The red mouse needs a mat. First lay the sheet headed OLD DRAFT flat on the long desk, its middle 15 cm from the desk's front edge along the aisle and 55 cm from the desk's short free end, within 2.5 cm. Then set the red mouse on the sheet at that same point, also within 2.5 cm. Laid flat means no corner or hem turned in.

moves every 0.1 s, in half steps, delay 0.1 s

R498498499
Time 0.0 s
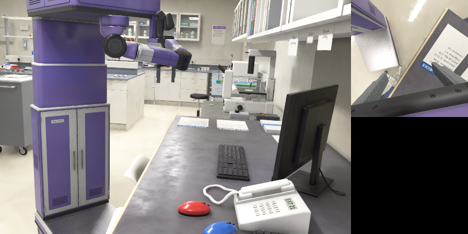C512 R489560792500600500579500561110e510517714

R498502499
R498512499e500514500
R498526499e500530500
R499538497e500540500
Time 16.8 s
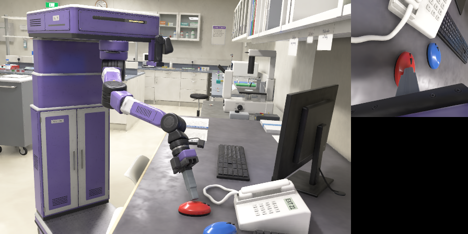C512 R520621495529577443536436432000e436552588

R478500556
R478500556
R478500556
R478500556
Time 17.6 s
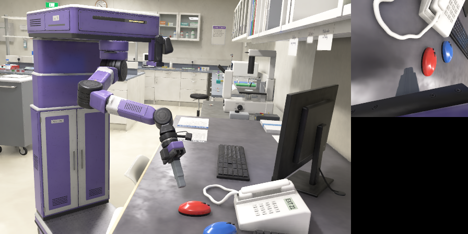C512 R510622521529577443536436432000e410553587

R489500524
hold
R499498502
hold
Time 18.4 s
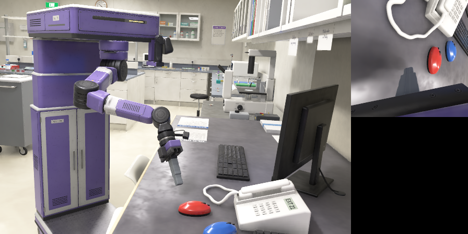C512 R510621522529577443536436432000e412552587

R533482412
R538480405
R537478407
R530482420
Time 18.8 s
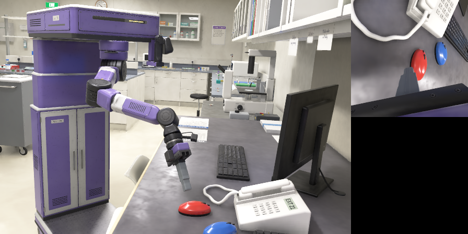C512 R518618502529577444536437431000e431549587

R525490435
R520504454
R514516471
R507518486
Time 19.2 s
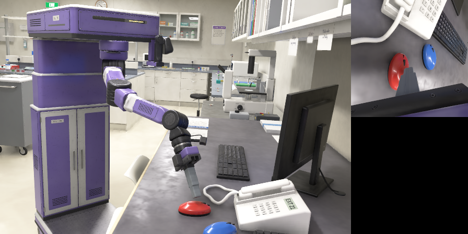C512 R523618489529578444536437431000e448551590

R501514496
R498506499
R497502501
hold
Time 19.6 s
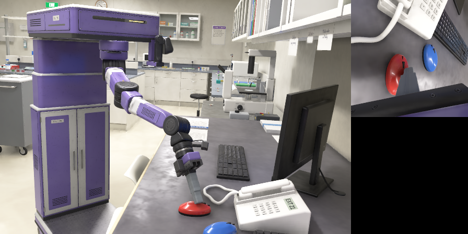C512 R524621488529577443536436432000e450552591

hold
R495502513
R489504526
R482504540
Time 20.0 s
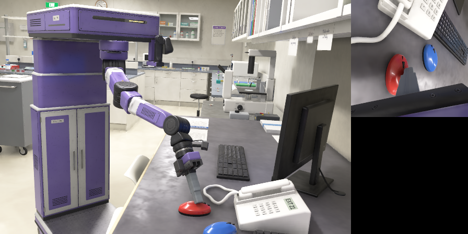C512 R523621489529577443536436432000e445552590

R480504552
R477504560
R476504562
R476504562
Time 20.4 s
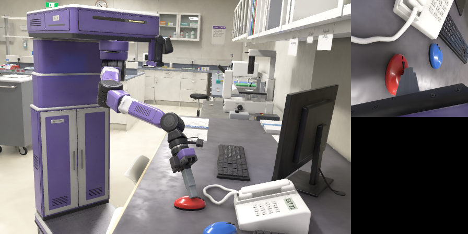C512 R519621499529576442535435432000e432551587

R476504562
R477504560
R475504559
R475504559
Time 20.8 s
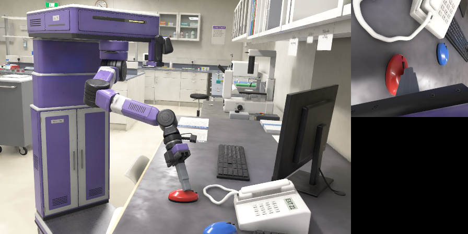C512 R514621513529576442535435432000e416551587

R478504558
R483504547
R488504534
R491504518
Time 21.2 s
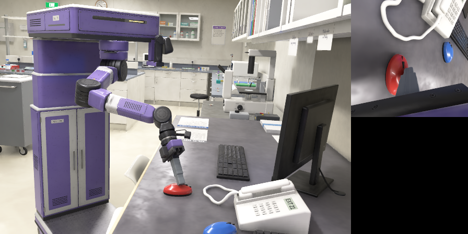C512 R510621524529576442535435432000e410551587

R497504509
hold
hold
R496492505508504503500
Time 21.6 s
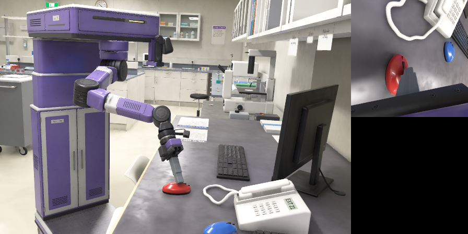C512 R509621525529577443535436432000e409551587

R496480505515508505512
R497478503521512507500
R495484502527514507528
R494492504529516508500
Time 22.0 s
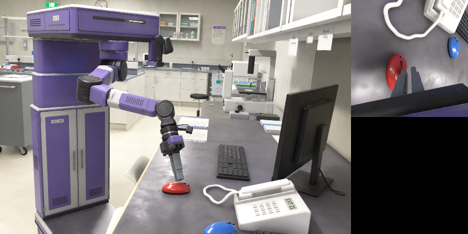C512 R508618526521586453532449420028e415546586

R494494504528516510516
R496496505528516510500
R495496507529516508516
R495496507531516509500
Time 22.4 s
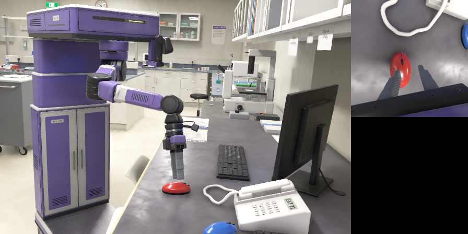C512 R507617526510595472524470407060e426543585

R494494504529518508515
R496496505528516510500
R496496505526514509506
R498496506519512507500
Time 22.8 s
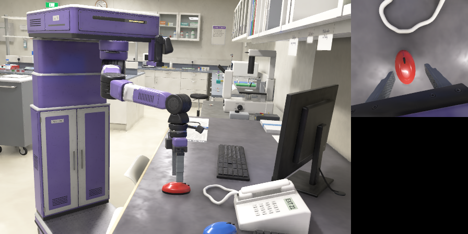C512 R507617527501600494513494401081e441542587

R497496503513508505500
R497496503
hold
hold
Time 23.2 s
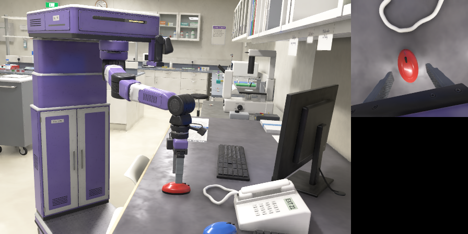C512 R506617528499600500510500400081e447542589

R500498500500502500500
hold
R499496502500500500500
R499500502
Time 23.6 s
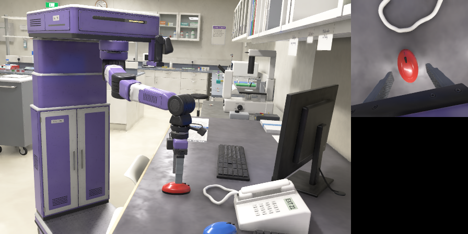C512 R506617528499600500509500400081e448542589

R499516504500504500500
R499532504500508500500
R499540504
R499538502500502500500
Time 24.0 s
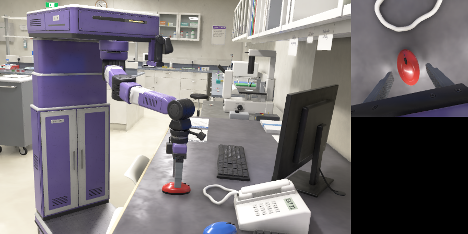C512 R506623528499600500505500400081e448545589

R499534502
R499528502
R498514499
hold
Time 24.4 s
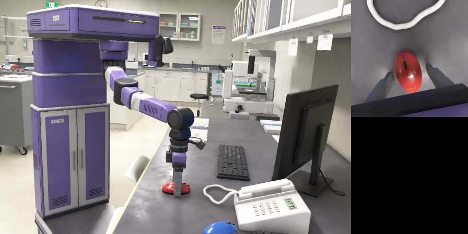C512 R506630528499600500505500400081e450549591

R499498502
R499498502498500499460
R499498502498500499460
R499496502500500500460
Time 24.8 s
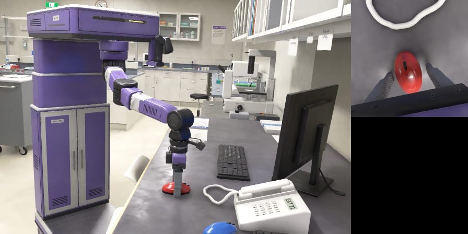C512 R506630528499600500505500400066e449549590

R499496502500500500460
R500496500500500500490
R500496500500500500490
R501494503500500500490
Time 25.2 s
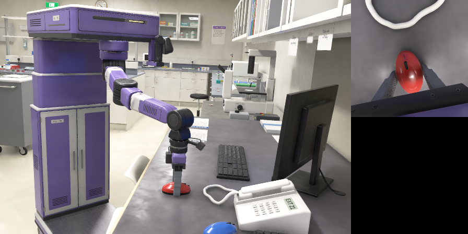C512 R506630528499600500505500400061e450549590

R497484501
R499472504
R501460515
R503452527
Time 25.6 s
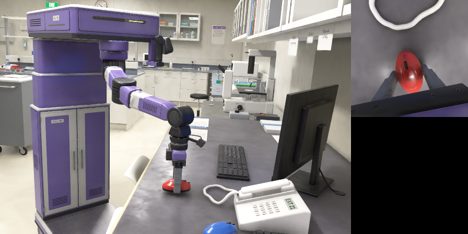C512 R506625530499600500505500400061e446546589

R501458528
R501470526
R501482515
hold
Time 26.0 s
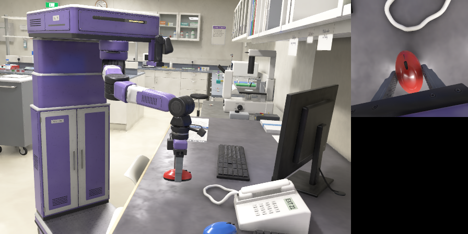C512 R507619534499600499505499400061e441543587

hold
hold
R502496524
R506496549
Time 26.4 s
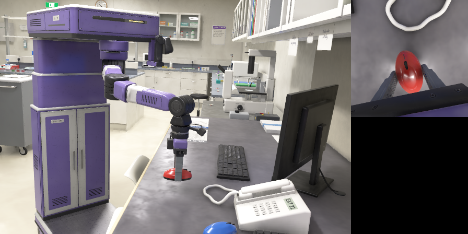C512 R507619537499600500505500400061e439543587

R508498573e460510494
R510498593e459514496
R511498601
R512498604
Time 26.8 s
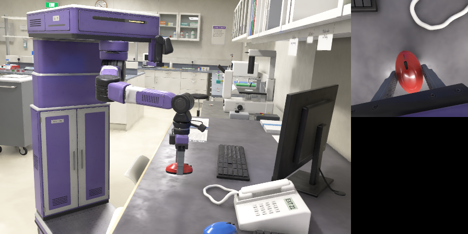C512 R509619555499600499505499400061e430545586

R513500606
R512500606
R512500606
R512500606
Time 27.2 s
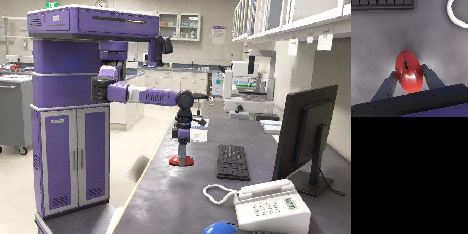C512 R512620579499600499505499400061e428546586

R513498606
R513498606
R512500606
R512500604e530518506
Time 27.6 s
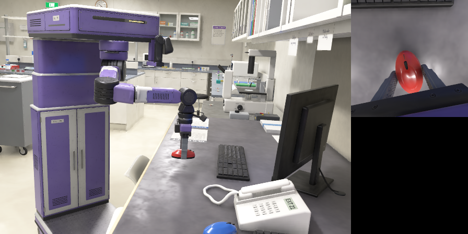C512 R515620599499600499505499400061e430547586

R512498604
R512500604
R512500604
R512498606
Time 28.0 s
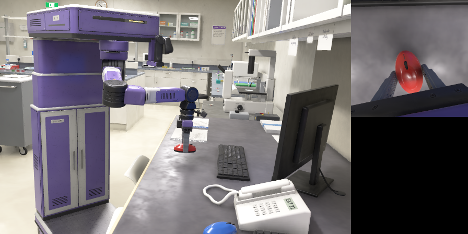C512 R518621626499600499505499400061e442551589

R512498606
R512500604
R512500604
R512498604
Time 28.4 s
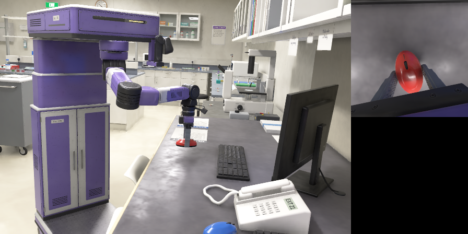C512 R520621646499600499505499400061e453552592

R512498604
R510500603e573520545
R510500603
R512498604
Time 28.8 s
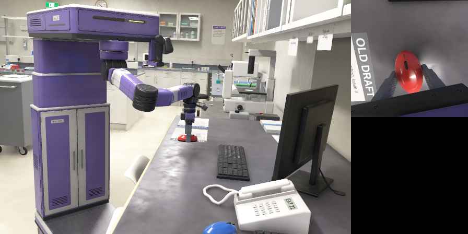C512 R523621672499600499505500400061e474556604

R512498604
R510500603
R510500603
R512498600
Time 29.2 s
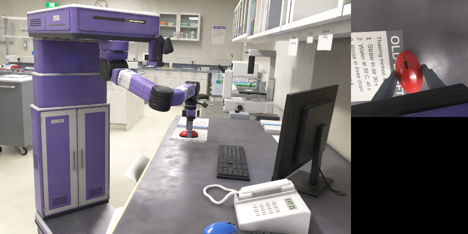C512 R526622696499600499505499400061e491558619

R509498588
R506498572
R505498563
R506498561
